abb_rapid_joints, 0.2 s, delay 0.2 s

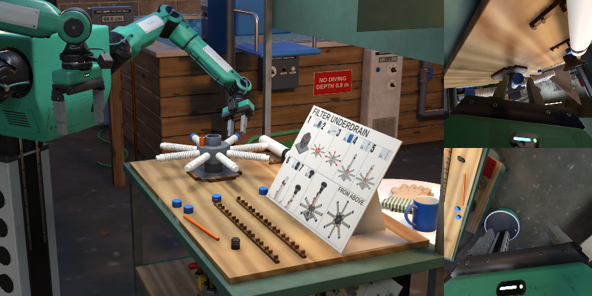R joints -17 128 25 118 -57 76 -142, 459 -349 355, 0 0 -100, 0 -100 0, 110. L joints 37 104 -79 95 -13 59 29, 365 567 105, 32 -74 -59, 91 8 40, 40. Torso joints 696. Base. Camera 1386 -1408 698, -46 84 -28, 88 48 -1
T_ROB_R: MoveAbsJ [-17.4,127.6,24.9,118.3,-56.5,76.4,-141.7], vmax, fine, tool0;
T_ROB_R: g_MoveTo 110.0;
T_ROB_L: MoveAbsJ [37.4,104.2,-79.3,95.1,-12.9,59.0,29.4], vmax, fine, tool0;
T_ROB_L: g_MoveTo 40.4;
Set_torso [696.2];
Set_base [0.0,0.0,0.0];

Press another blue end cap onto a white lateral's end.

T_ROB_R: MoveAbsJ [-17.5,127.6,24.8,118.4,-56.6,76.3,-141.7], vmax, fine, tool0;
T_ROB_L: MoveAbsJ [38.0,109.2,-69.4,101.3,-32.0,67.1,32.3], vmax, fine, tool0;
Set_torso [697.3];
Set_base [0.0,-0.1,0.0];
